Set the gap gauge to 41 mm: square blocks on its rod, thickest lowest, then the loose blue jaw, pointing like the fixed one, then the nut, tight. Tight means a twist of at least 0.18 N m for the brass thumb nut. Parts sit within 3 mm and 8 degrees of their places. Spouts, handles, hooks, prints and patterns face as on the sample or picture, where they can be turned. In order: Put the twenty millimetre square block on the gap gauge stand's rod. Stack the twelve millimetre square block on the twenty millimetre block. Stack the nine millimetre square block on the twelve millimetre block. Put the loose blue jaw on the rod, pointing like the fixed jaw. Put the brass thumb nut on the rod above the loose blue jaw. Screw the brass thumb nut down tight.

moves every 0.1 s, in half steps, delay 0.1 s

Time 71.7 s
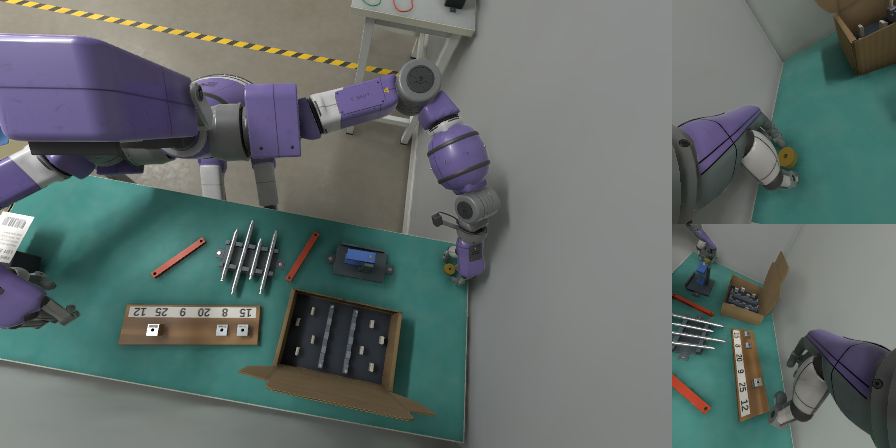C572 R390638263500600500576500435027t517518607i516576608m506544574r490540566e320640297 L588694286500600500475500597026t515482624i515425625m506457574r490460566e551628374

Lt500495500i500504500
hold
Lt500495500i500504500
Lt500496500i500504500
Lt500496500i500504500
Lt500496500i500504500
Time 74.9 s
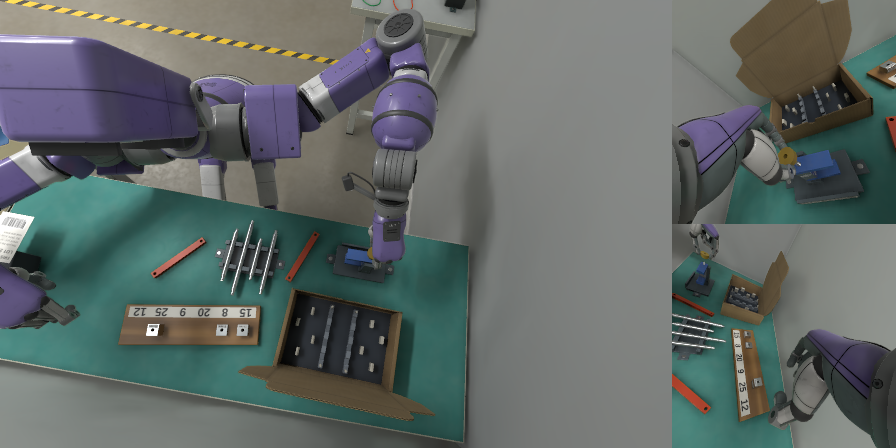C572 R390638263500600500576500435027t517518607i516576608m506544574r490540566e320640297 L530665290501600500492500600012t515472624i516434625m506456563r490458556e541613388

hold
hold
hold
Lt503482494m500499499r500499500
hold
hold
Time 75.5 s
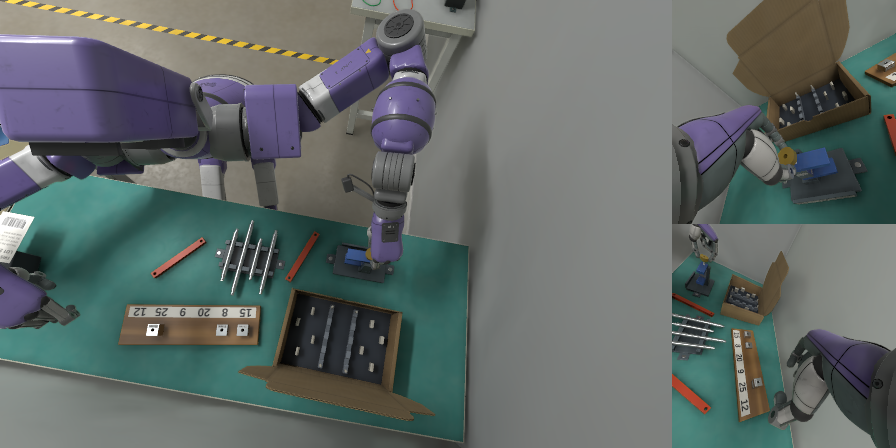C572 R390638263500600500576500435027t517518607i516576608m506544574r490540566e320640297 L530666290500600500492500600013t516472624i516434625m506455562r490457556e541613388

L501502498
L501506498
L502510500
L500512500
L500508500
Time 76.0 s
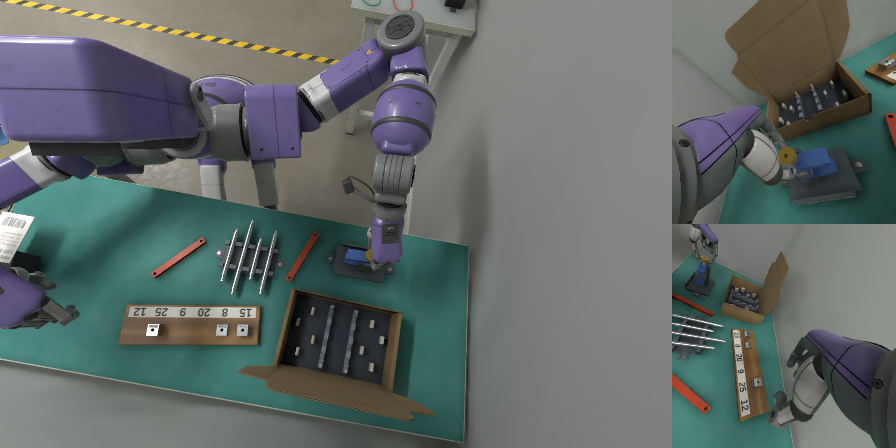C572 R390638263500600500576500435027t517518607i516576608m506544574r490540566e320640297 L530668289500600500492500600013t516472624i516434625m506455562r490457556e541613387

hold
hold
hold
L500504500500508500500
L500506500500520500500
L500506500500536500500
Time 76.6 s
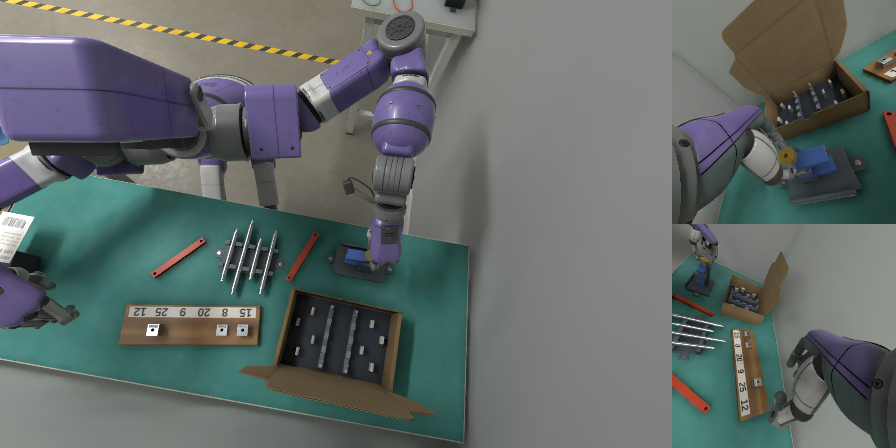C572 R390638263500600500576500435027t517518607i516576608m506544574r490540566e320640297 L530669289500600500498500600013t516472624i516434625m506455562r490457556e542615387

L500504500500550500500
L498502500500562500500
L498502500500570500500t500482495
L498502500500572500500
L498502500500568500500
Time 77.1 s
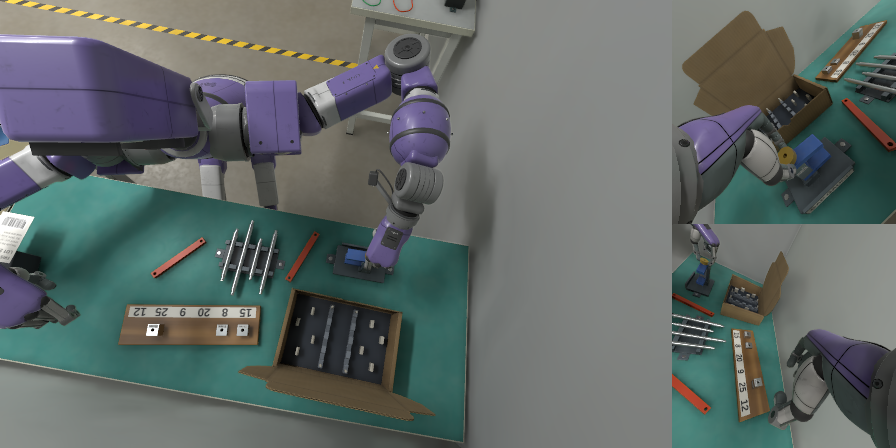C572 R390638263500600500576500435027t517518607i516576608m506544574r490540566e320640297 L530669289499600500550501586013t515471624i516434625m506455562r490457556e548626382

L500502500500542498500
hold
L500502502502504500500
L500502500502500500500
L500502500
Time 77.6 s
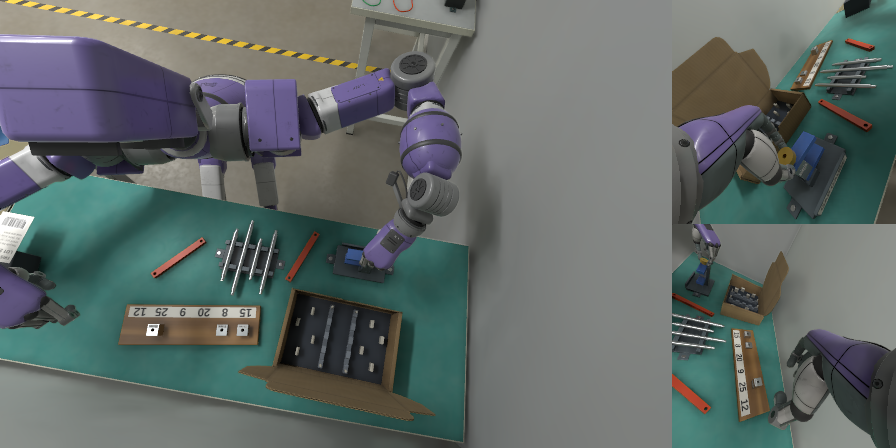C572 R390638263500600500576500435027t517518607i516576608m506544574r490540566e320640297 L530669289500600500566500575013t514471624i516434625m506455562r490457556e550628378

Lt504482495
Lt503487496i502514496
Lt501495499i501505499
Lt500501500i500499500
Lt500501500i500499500
Lt500502500i500499500
Lt500502500i500498500
Lt500507500i500494500m500501502r500501501
Lt501512500i500489500m500502506r500501505
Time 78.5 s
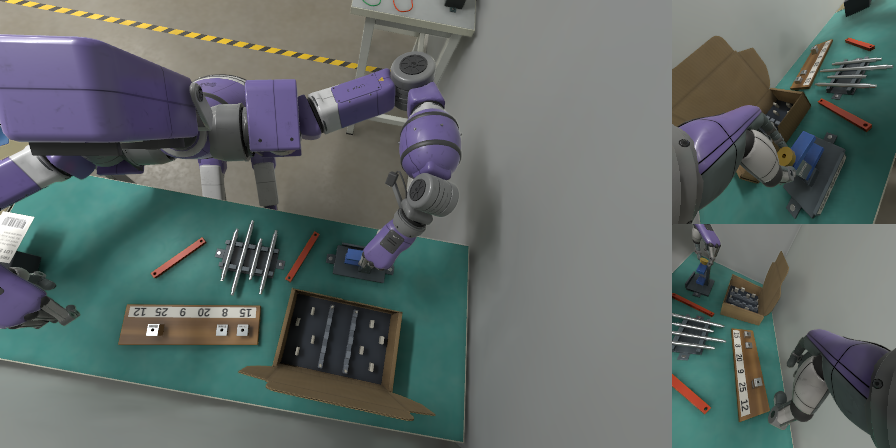C572 R390638263500600500576500435027t517518607i516576608m506544574r490540566e320640297 L530670289500600500566500575019t514476624i516429625m506455563r490457556e550628379

Lt501510500i500492500m500502507r500501505
Li499496500m500501507r500501505
Li499499500m500500506r500501505
Lr500501504
L500500502r500501503
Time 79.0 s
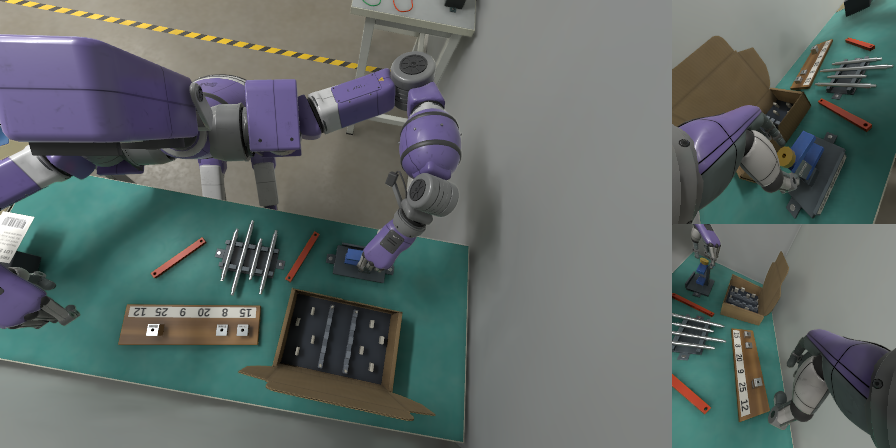C572 R390638263500600500576500435027t517518607i516576608m506544574r490540566e320640297 L530670289500600500566500575032t515485624i515421625m506457572r490459564e550628379

L506498507m500500501
L510496516
L507496529
L502498541
L504500542
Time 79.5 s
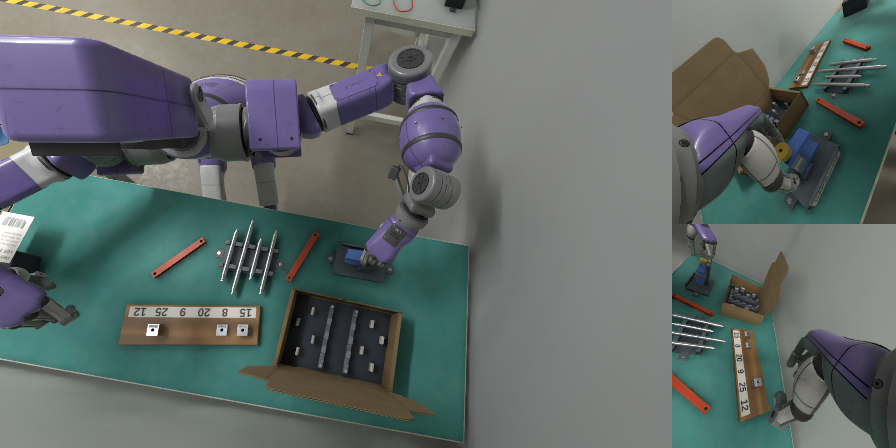C572 R390638263500600500576500435027t517518607i516576608m506544574r490540566e320640297 L531669295500600500566500575034t515486624i514416625m506457574r490460566e547627384

L516500537i501505500
L529500524i500508500
L537500509i499509499
L537500493
L532502478
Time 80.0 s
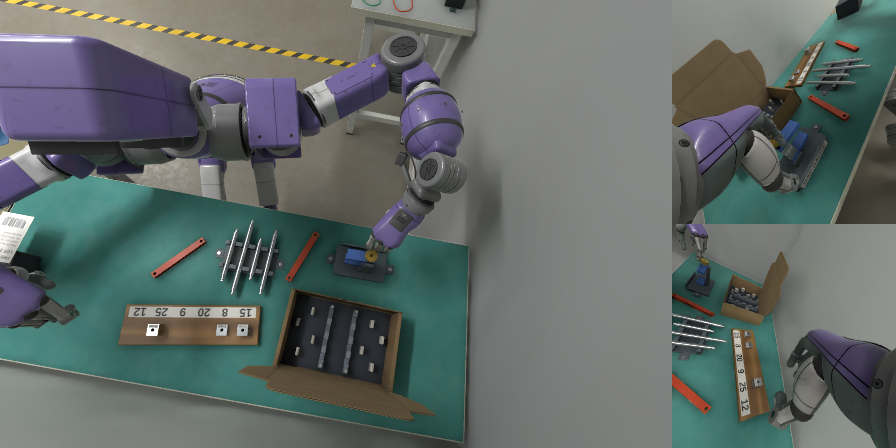C572 R390638263500600500576499435027t517518607i516576608m506544574r490540566e320640297 L537669300500600500566500575030t515486624i516425625m506457574r490460566e545626388

L516502467
L501502465i499497501
L486502468i499494501
L473502476i499491501
L463502491i500490501
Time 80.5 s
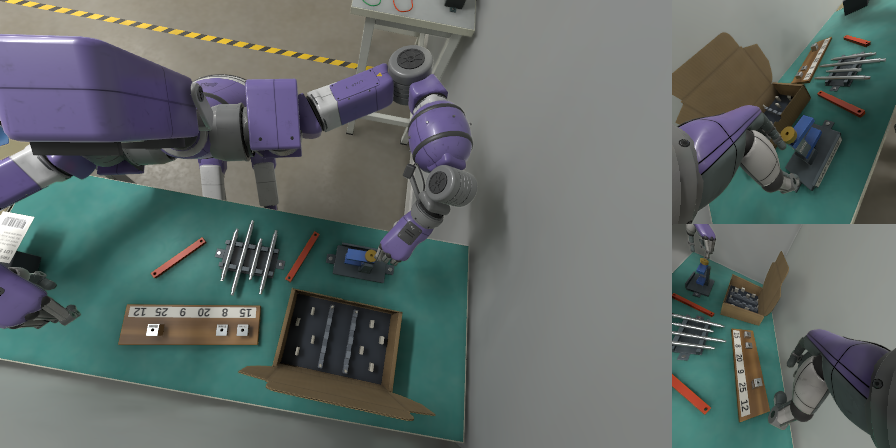C572 R390638263500600500576500435027t517518607i516576608m506544574r490540566e320640297 L538669292500600500565500576029t515485624i514427625m506457574r490460566e549628381

L457500509i501490501
L467500525
L482502533i502503500
L501502535i502505500
L514500532i501507500
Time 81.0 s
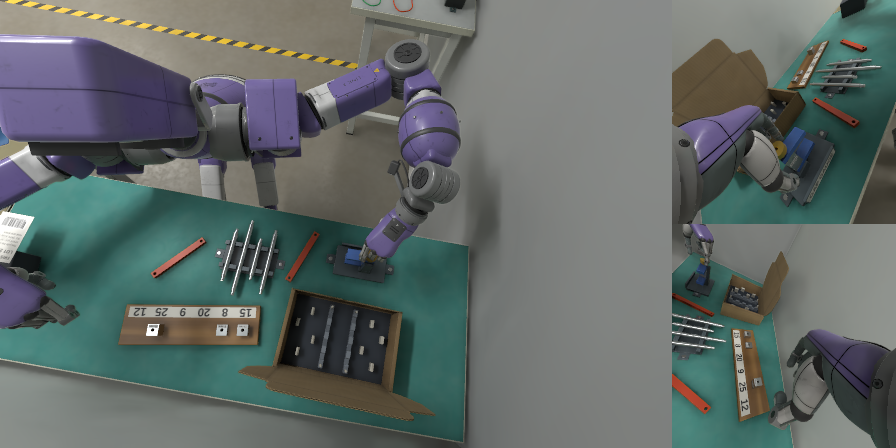C572 R390638263500600500576500435027t517518607i516576608m506544574r490540566e320640297 L531669297500600500566500575036t515486624i515413625m506457574r490460566e546626386

L528500522i500509500
L537502509i499510500
L539502490i499508499
L531502474
L514500466i498500500
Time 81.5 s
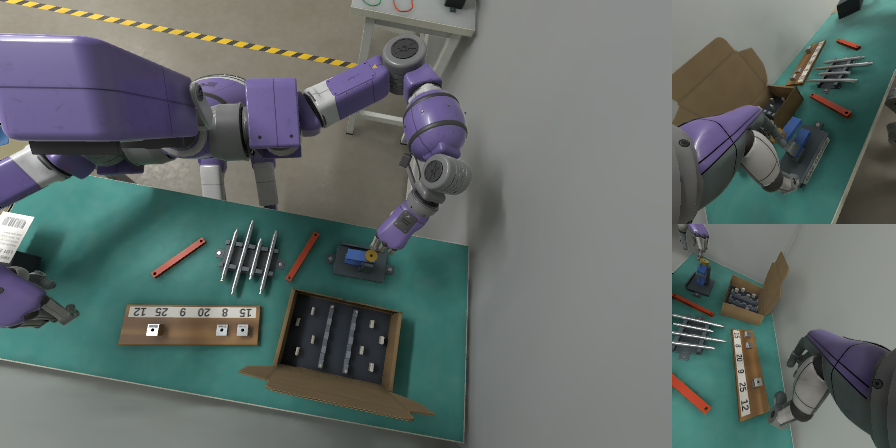C572 R390638263500600500576500435027t517518607i516576608m506544574r490540566e320640297 L539669298500600500566500575029t515486624i517427625m506457574r490460566e546627386

L498500466i497497500
L482502469i497494501
L470502479i498491501
L464502495i499489501
L457502511i500490500e497502511
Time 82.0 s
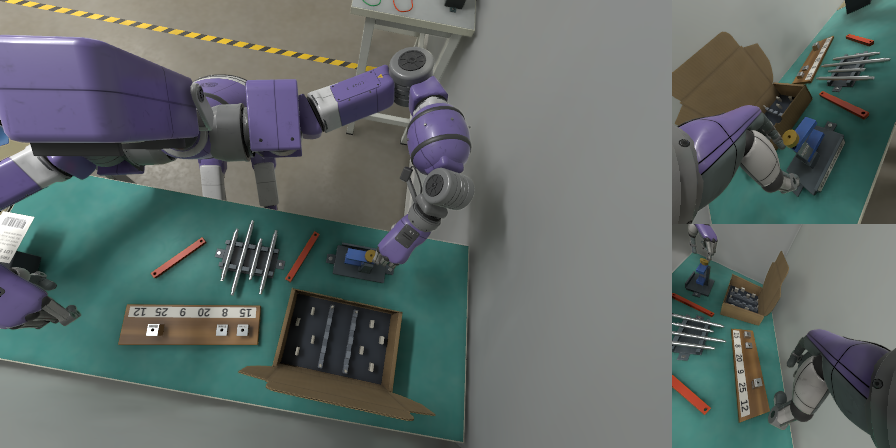C572 R390638263500600500576500435027t517518607i516576608m506544574r490540566e320640297 L537669291500600500565500576031t515485624i513424625m506457574r490460566e549628381

L470500528
L486500534i502502500
L502500534i502505500
L516500531i502508500
L530500519i501510500
